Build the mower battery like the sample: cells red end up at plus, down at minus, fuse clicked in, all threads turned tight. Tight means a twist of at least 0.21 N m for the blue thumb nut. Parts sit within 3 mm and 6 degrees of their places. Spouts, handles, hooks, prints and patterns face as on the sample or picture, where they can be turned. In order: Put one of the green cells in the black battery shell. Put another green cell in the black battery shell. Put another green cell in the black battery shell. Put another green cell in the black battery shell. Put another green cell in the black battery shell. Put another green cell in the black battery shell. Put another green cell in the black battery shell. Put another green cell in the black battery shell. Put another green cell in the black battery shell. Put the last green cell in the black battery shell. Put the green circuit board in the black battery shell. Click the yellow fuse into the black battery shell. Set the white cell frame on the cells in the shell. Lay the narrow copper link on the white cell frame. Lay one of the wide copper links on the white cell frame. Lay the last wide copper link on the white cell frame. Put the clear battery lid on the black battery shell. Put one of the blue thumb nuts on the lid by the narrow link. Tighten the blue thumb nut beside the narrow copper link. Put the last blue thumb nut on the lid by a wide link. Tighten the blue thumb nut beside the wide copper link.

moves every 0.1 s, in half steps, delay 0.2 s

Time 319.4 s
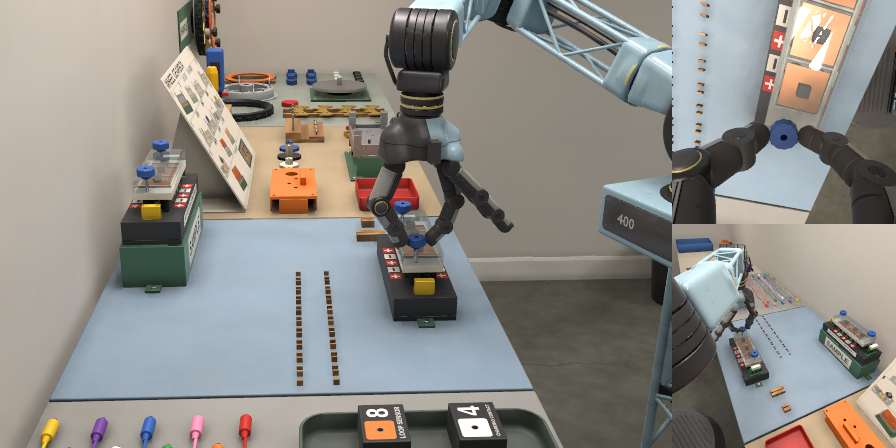C520 R528610536500600500597500523025t500475676i530625657m500523678r470625657e574532642

R500500498500584500500t500512496m500484493r500493506e513454487
R500498500500588500500i500492506m500485494r500493506e515452484
R500498500500588500500t500512496i500492506m500484494r500492506
R500498500500588500500i500492506r500492506e516448480
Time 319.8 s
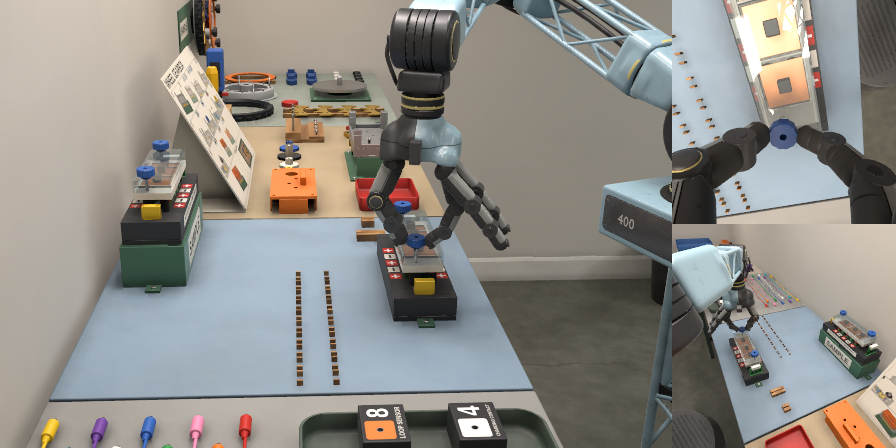C520 R529611536499600500595500470022t500475675i530619662m500521677r470620661e577524640

R500498498500588500500i500492505r500492506
R500498500500588500500i500492505r500492505e517450478
R500498498500586500500i500492505r500492505
R500498498498586500500i500492505e519450475
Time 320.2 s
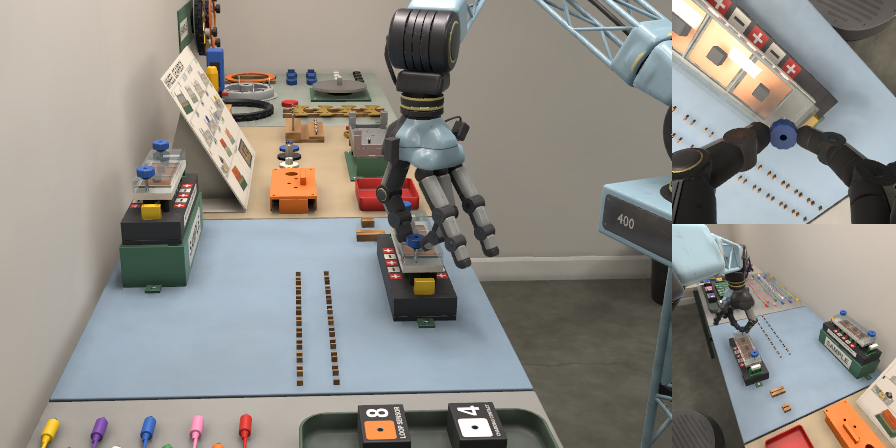C520 R528611535500600500560500420022t500476675i530610668m500521677r470611668e580514636

R500498498498588500500i500492505r500494503
R500498500500588500500i500493504r500495503e521446468
R500498500500588500500
R500498500500586500500r500496502e520446463
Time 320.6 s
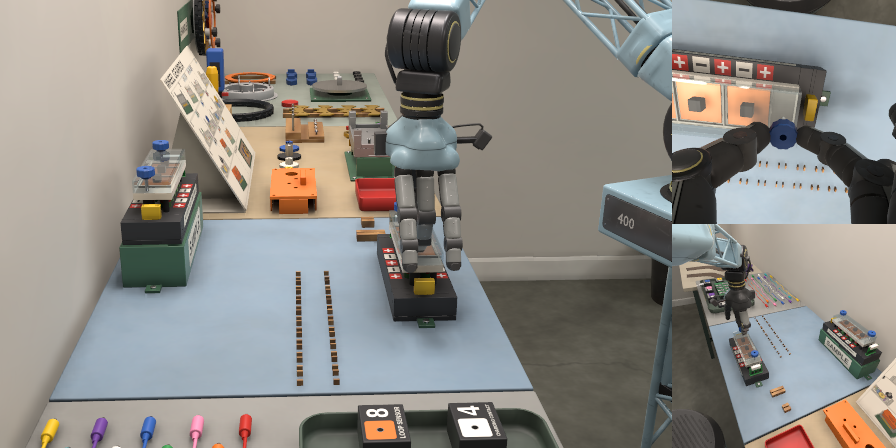C520 R528611536500600500503500400022t500476675i530601674m500521677r470603673e583503630

R500498500500586502500
R498500500500588500500e519446457
R500498500498588500500
R498498500498588500500i500499500r500498501e522452454
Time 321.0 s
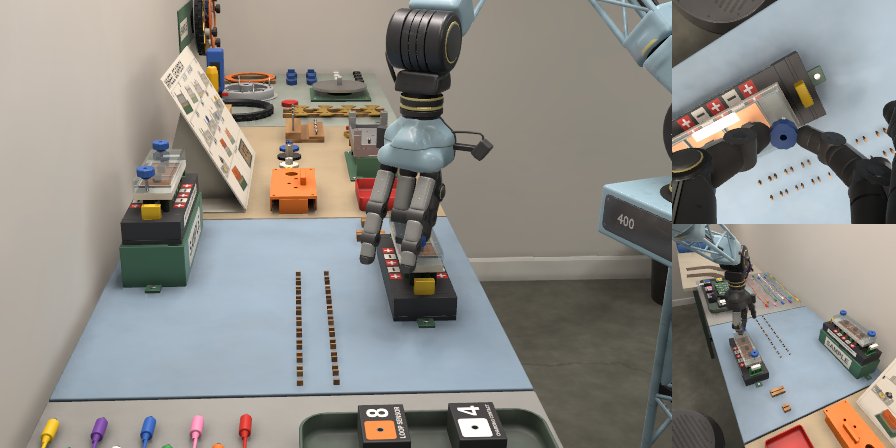C520 R528611536499600500446500416022t500476675i530598676m500521677r470598675e587491622

R498498500500586500500
R498498498500588500500e518450445
R500498500500588500500i500498500
R500498500500588502500e521454440
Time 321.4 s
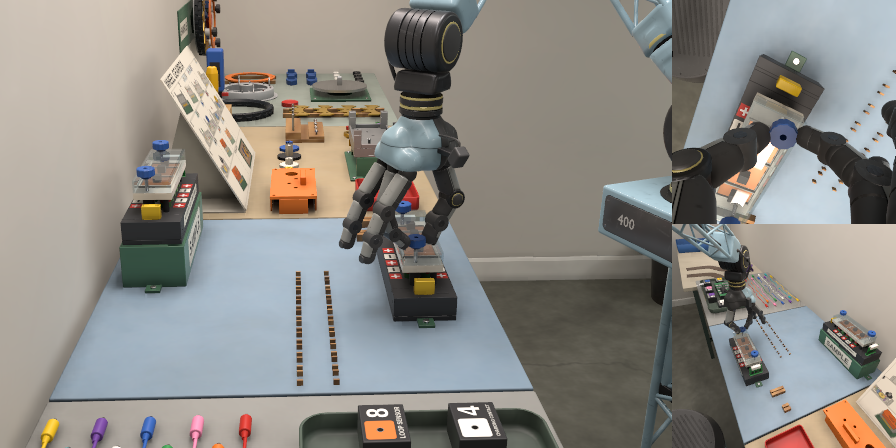C520 R528611536500600500407500463022t500476675i530596676m500521677r470597676e591481611

R500498500500586502500
R500498500500586500500
R500498500498586500500e517462439
R500498500498588500500
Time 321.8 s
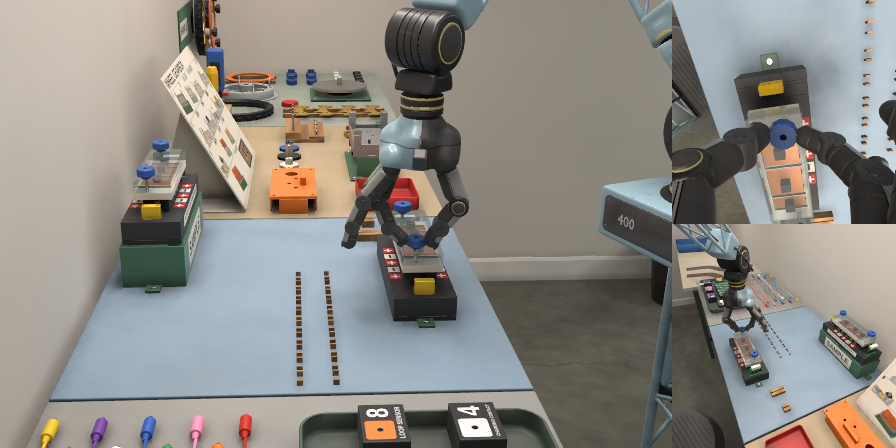C520 R528611536499600500403499523022t500476675i530594676m500521677r470596676e595471599

R500498502500588500500e516470443
R500498500500588500500
R500498500500586500500e514478445
R500498500500586500500
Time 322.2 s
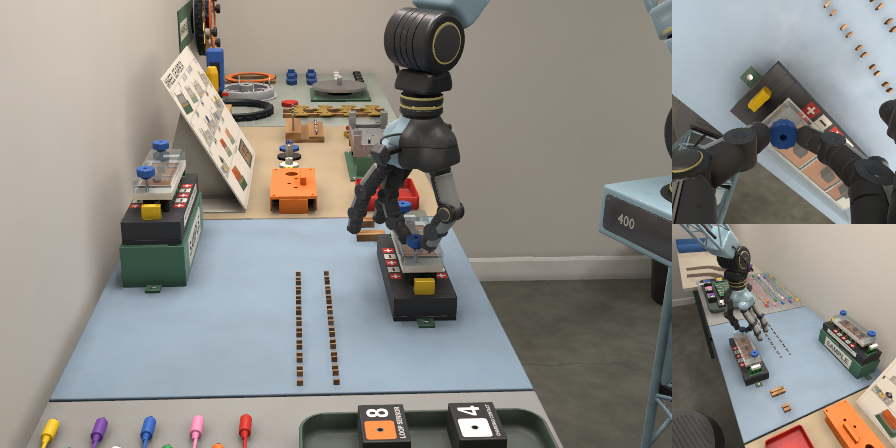C520 R528611536500600500434500575022t500476675i530594676m500521677r470596676e598464587

R500500500500588500500e510482453
R500498500500588500500
R500498500500586500500t500508497m500488496e509486459
R500500500500586500500t500503499m500496499
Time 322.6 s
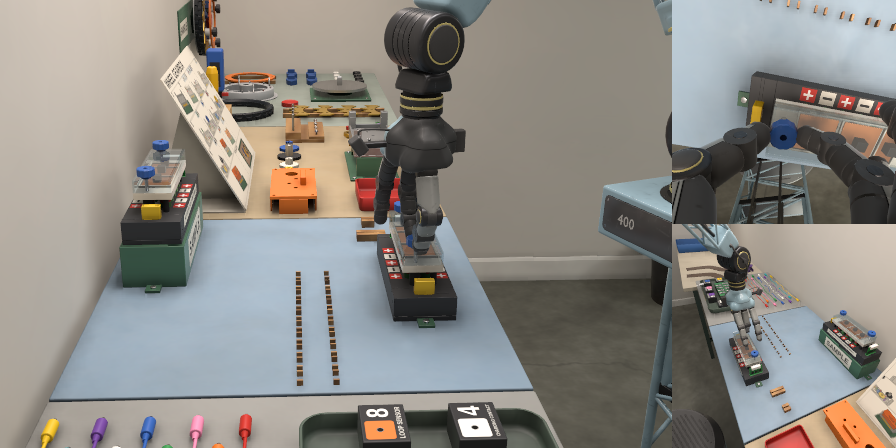C520 R528611536499600500489500599022t500476675i530594676m500521677r470596676e601460576

R502498500500586500500t500499500m500501500e508490463
R500498500500582500500
R500500502500572500500t500499500
R500500500500546500500t500499500m500500499
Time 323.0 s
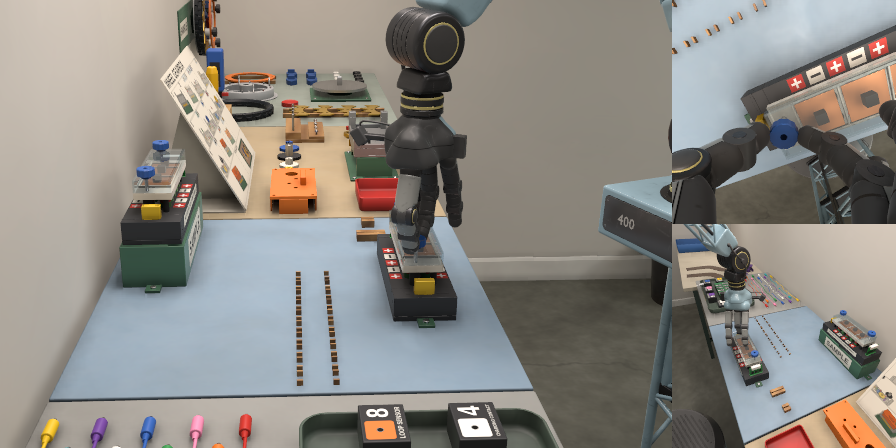C520 R528611536499600499547501588025t500475676i530594676m500523678r470596676e602458568

R502500500t500498500i500502499m500502500r500502499
Rt500498500m500502500
Rm500502500
R500500500502500500500m500501500
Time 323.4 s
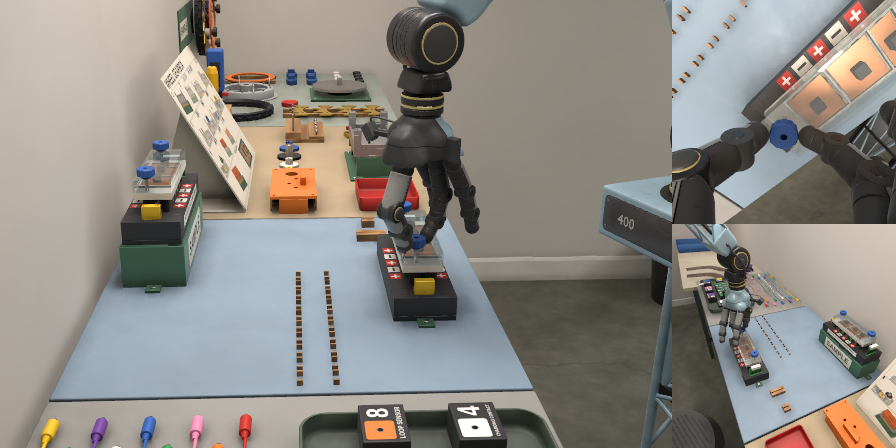C520 R528611536499600499569501572028t500473676i530595676m500524678r470597676e603457564

Ri500513494m500501500r500513492
Ri500516491r500517490
Ri500520488m500501500r500516490
R500498500500484500500i500517488r500516489e501502512
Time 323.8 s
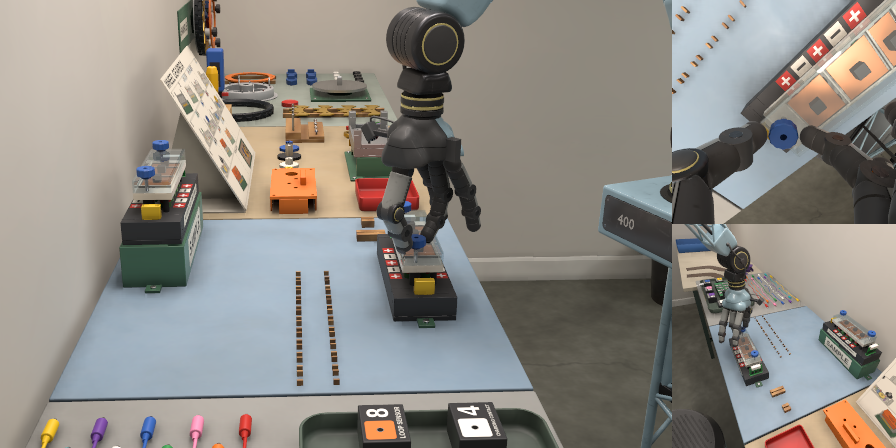C520 R528611536499600500569500572031t500472676i530602673m500525678r470603672e603457563

R500498500500458500500i500513490r500511491
R500498502500434500500i500508494
R500498500500420500500r500504496e497506531
R500498498500416500500r500502498
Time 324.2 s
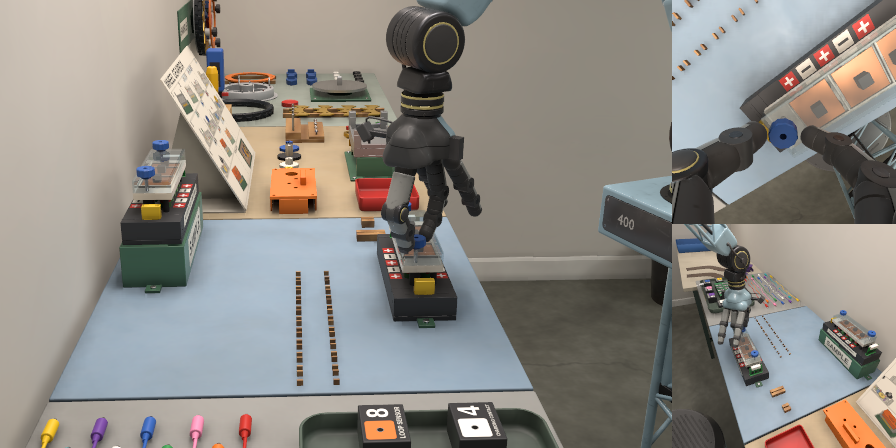C520 R528610536499600500555500583031t500472676i530621659m500526678r470621660e603457565

R498500500500414500500
R500500500500414500500r500501499e493512543
R500500500500414500500
R500500502500416500500i500500499
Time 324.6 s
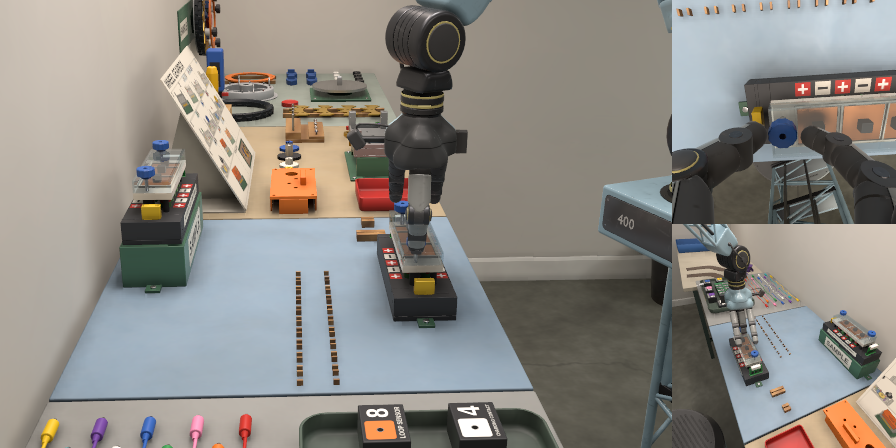C520 R528610536499600500499500600031t500472676i530624657m500526678r470624657e602458571

R500500498500416500500e490520554
R500500498500414498500i500501499
R498500502500414498500i500505496
R498500500500416500500i500505496e487528558
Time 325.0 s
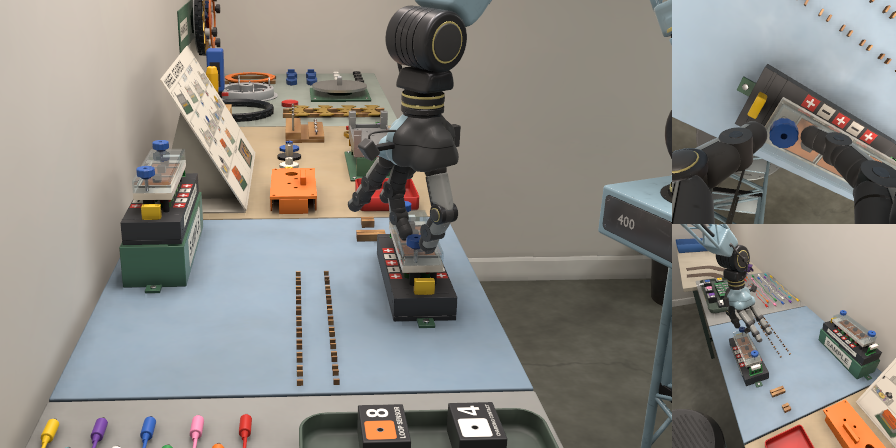C520 R528610535499600500443499582031t500472676i530621660m500526678r470624657e600462580

R500500498500416500500i500503497
R500500500500414500500e484536565
R500500500500414500500
R502500498500416500500i500503497e482542564
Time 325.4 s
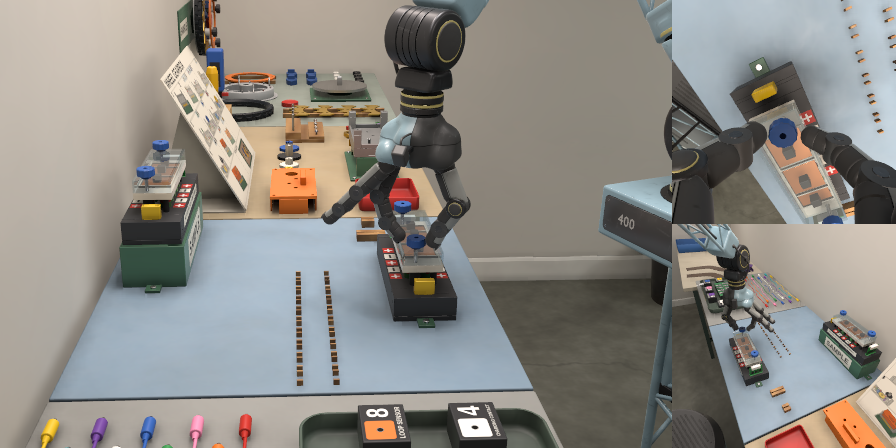C520 R528610536499600500407499536031t500472676i530624658m500526678r470624657e597467593

R502500500500416500500
R500500500500416500500e477550563
R500500500502414500500
R500500498502414500500e476554557
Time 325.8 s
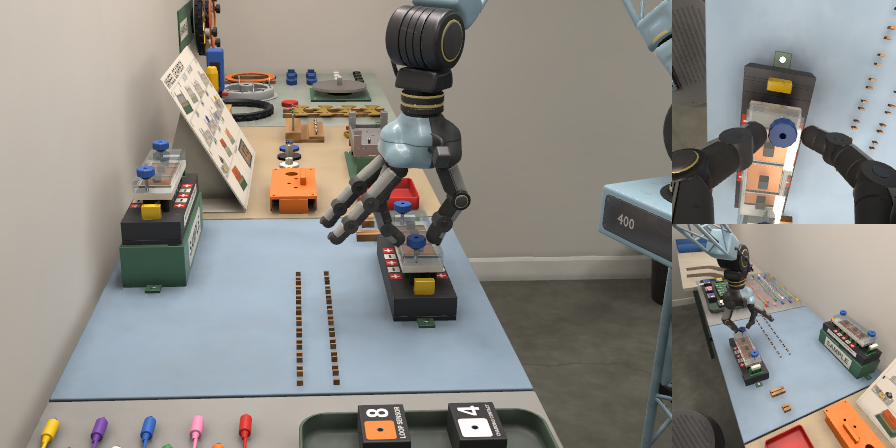C520 R528610536499600500403499477031t500472676i530622659m500526678r470624657e594475605

R500502498500414498500
R500500500500416498500
R500500500500416500500e480554546
R502500498502416500500
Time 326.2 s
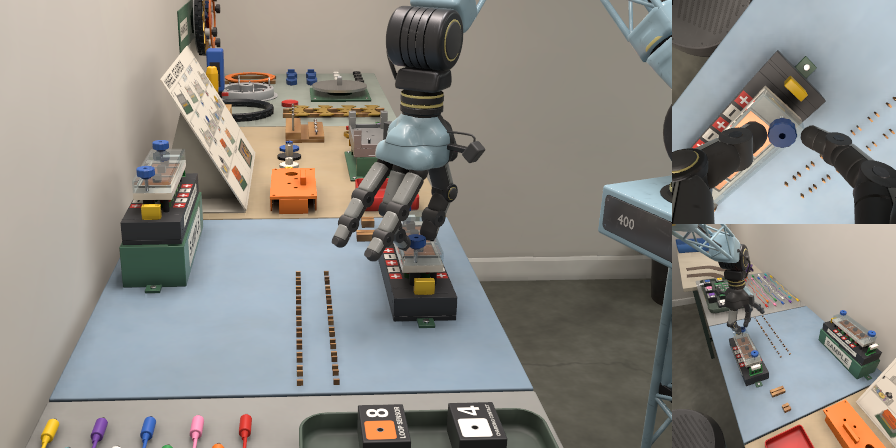C520 R528610535499600499433499426031t500472676i530623659m500526678r470624657e590486617

R502502500502414500500e477558542
R500500500500414500500
R502500500500414500500e480558539
R502500500500416500500
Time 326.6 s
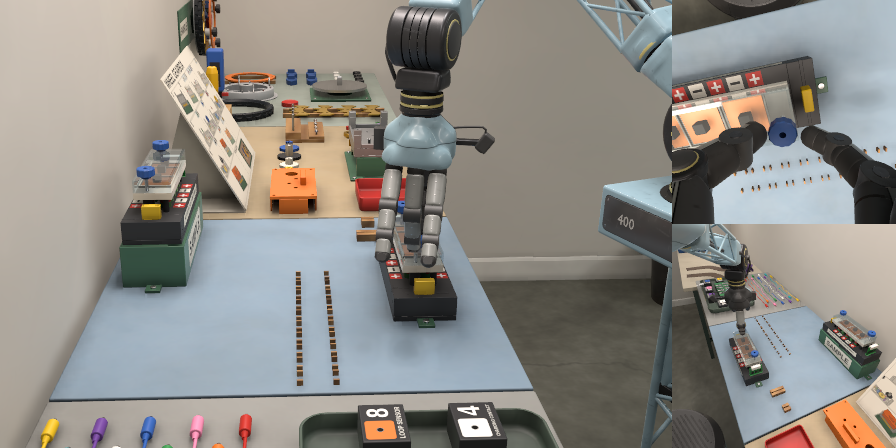C520 R528610535499600500487500401031t500472676i530623659m500526678r470624657e586497626

R502502500502416500500e478554530
R500500500502414500500
R500500500500414500500e481554525
R500500500500414500500
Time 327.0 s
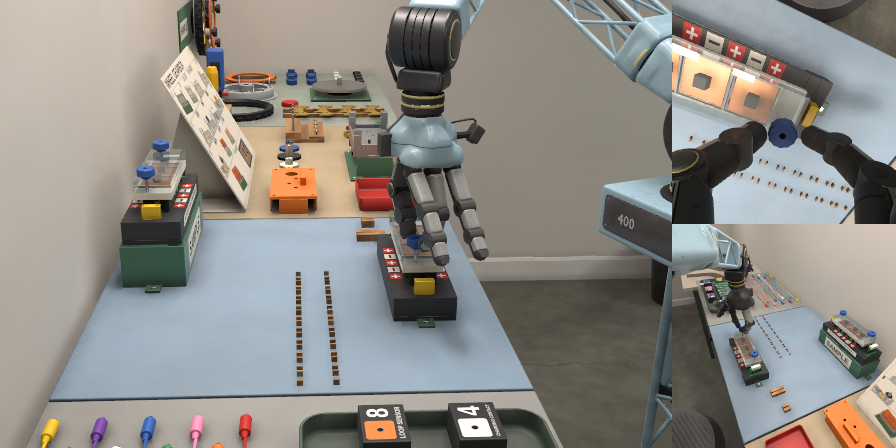C520 R529610535499600500545500410031t500472676i530623659m500526678r470624657e582508633

R500500500500416500500e483554522
R500500500502416500500
R500504500500416500500e484554518
R500504500500416502500t500503500i500502498m500497500
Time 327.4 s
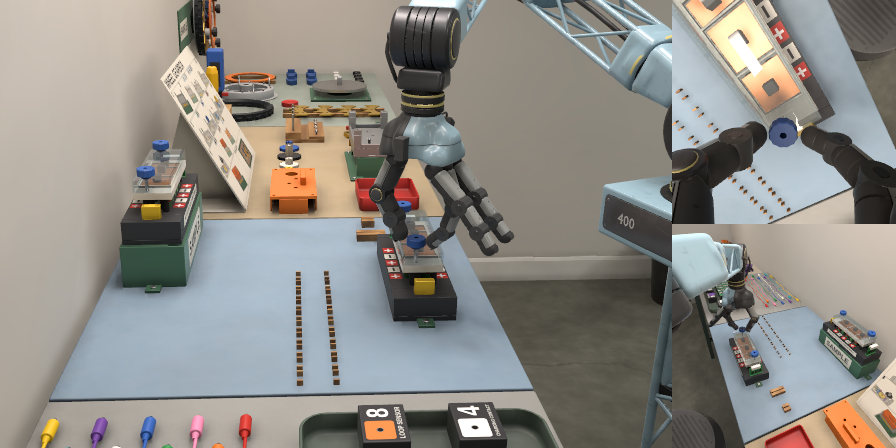C520 R529610535500600499587500451031t500472676i530623659m500526678r470624657e579519638

R500502502500422500500t500505500m500496500e484550512
R500500500502442500500m500496500
R500500500500470500500t500501500m500496500
R502500500500506500500m500499500
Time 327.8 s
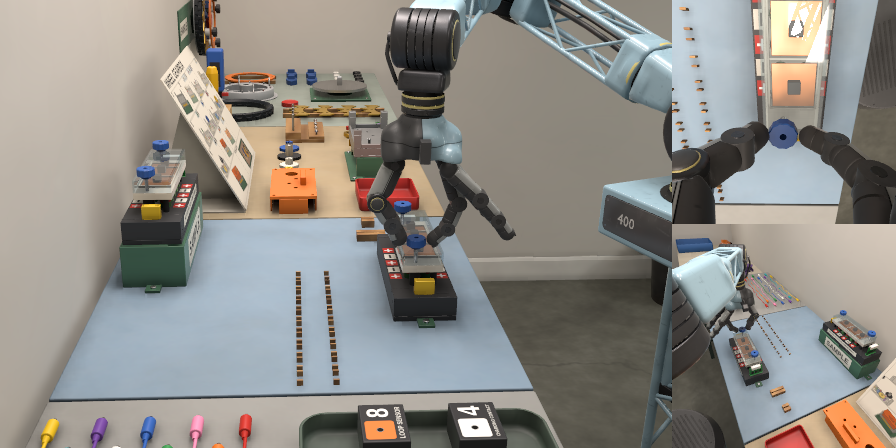C520 R529610536500600499600501506027t500474676i530622660m500524678r470624657e576529641

R502500500500544500500t500505499i500502498m500493498r500498502e506476492
R500500498502570500500t500510497i500498502m500488496r500495505
R500500498500582500500t500513496i500494505m500484494r500493506e513454485
R500500500500586500500i500492506r500492506
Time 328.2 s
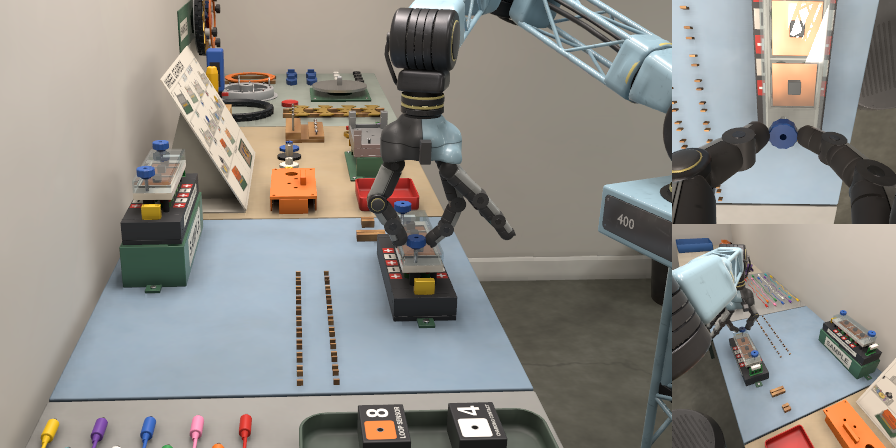C520 R529610536500600500600500494024t500475676i530621660m500522678r470624657e575529641

R500500500498588500500t500512496i500491506m500483494r500492506e517454486
R500498498500588500500i500493505r500492506
R500498498500588500500i500492505r500492505e516452480
R500498498500588500500i500492505r500492505
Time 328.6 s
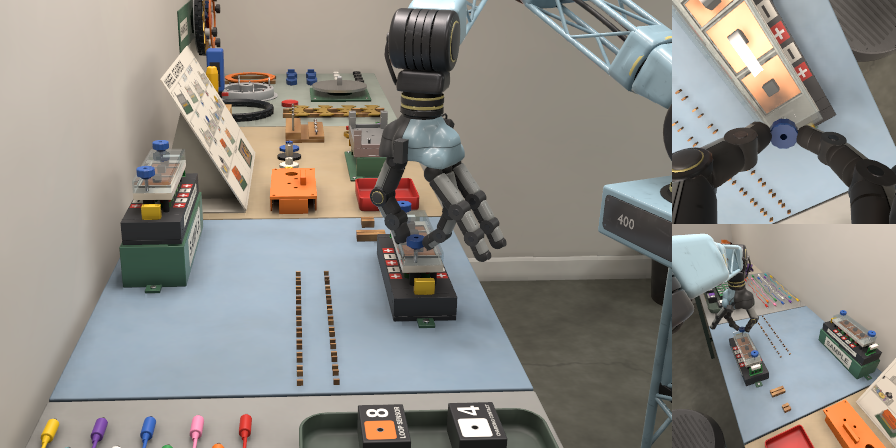C520 R528610536499600500579500439022t500476676i530612667m500521677r470615665e578519638

R500500498498586500500r500492505e519450477
R500500500498586500500i500494503r500492505e518446473
R500498498500588500500i500495503m500484494r500492505e518448471
R500498498500588500500i500495502r500493504
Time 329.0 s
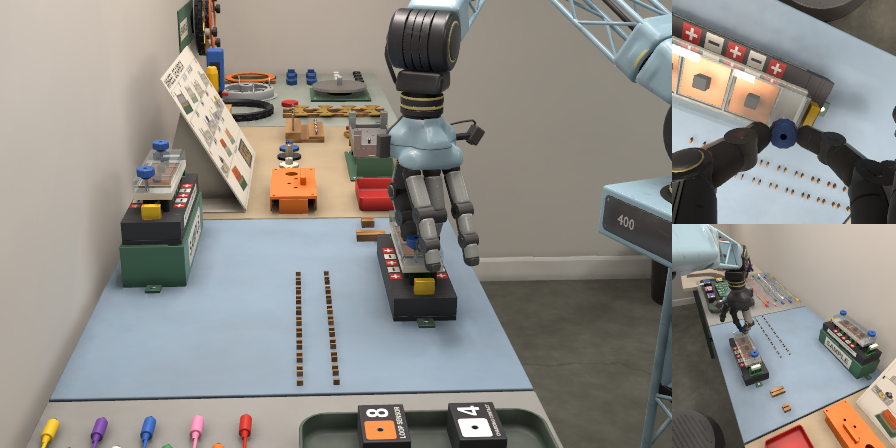C520 R528611536500600500530500405022t500476676i530604672m500521677r470605671e582508633

R500500498500588500500e520444463
R500498500500586502500
R498498500500586502500i500496501e519446459
R500500500498588500500
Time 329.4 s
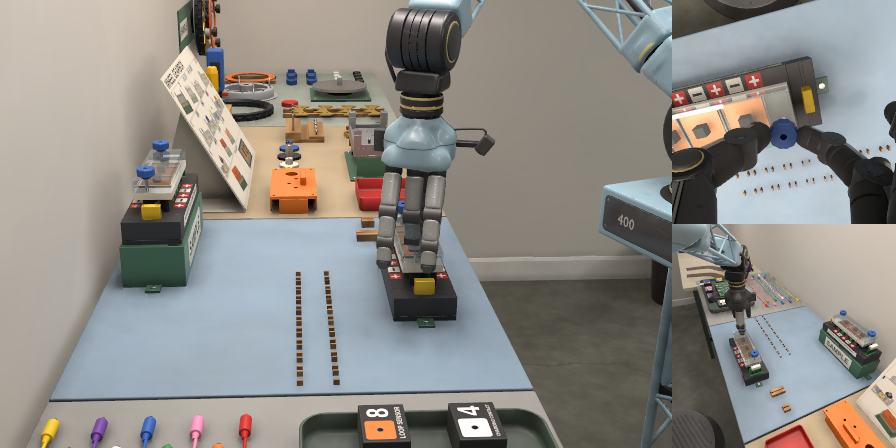C520 R528611536500600500469500405022t500476676i530598675m500521677r470598675e585497626

R498500500498588500500
R498498500500588500500e521446448
R498498498500588500500
R498500500498588500500e520452446
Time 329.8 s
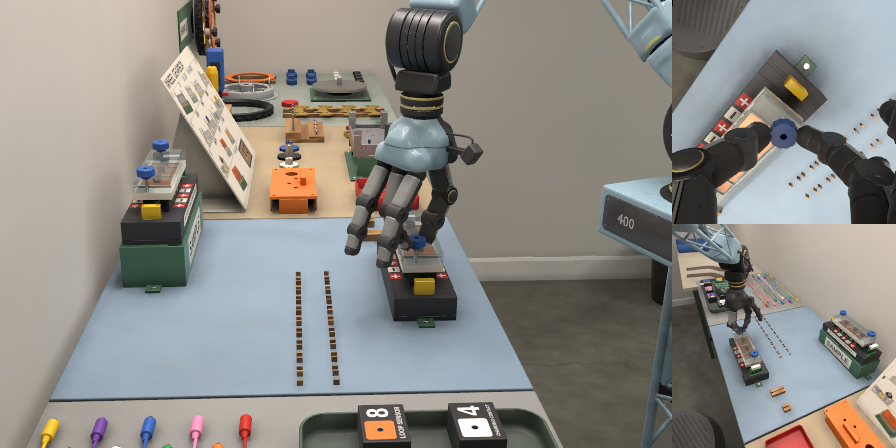C520 R528611536499600500420499440022t500476676i530594676m500521677r470597676e589486617

R500498500500586500500
R500500500500586500500e519454440
R498500500500588500500e519458440
R500498500500588502500
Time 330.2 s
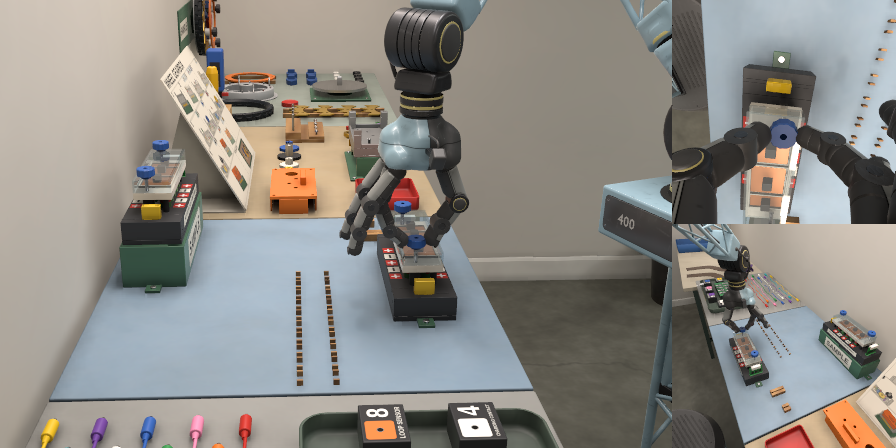C520 R528610536500600500400500496022t500476676i530594676m500521677r470597676e593476605

R500500500500586502500e517462439
R500500500500586500500
R498500502498588500500
R500498500500588500500e515472441
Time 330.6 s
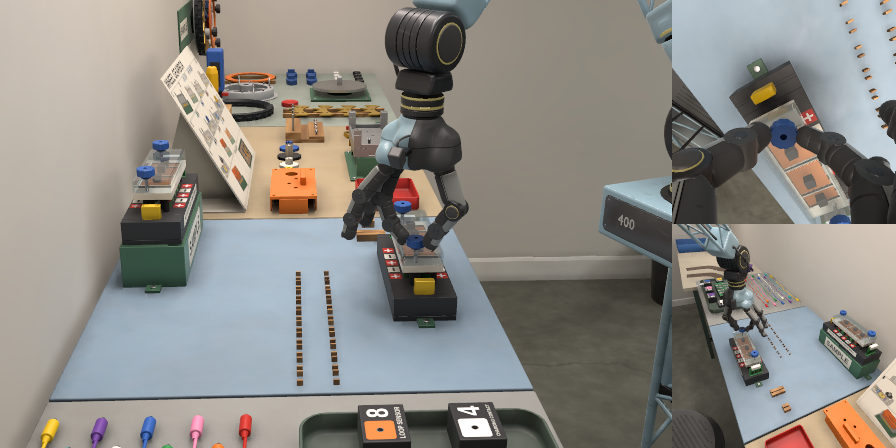C520 R528611536499600500416499554022t500476676i530594676m500521678r470597676e597467592

R500498502500588502500
R500500502500586500500e511480450
R500500500500586500500
R500500500500588500500e509486457
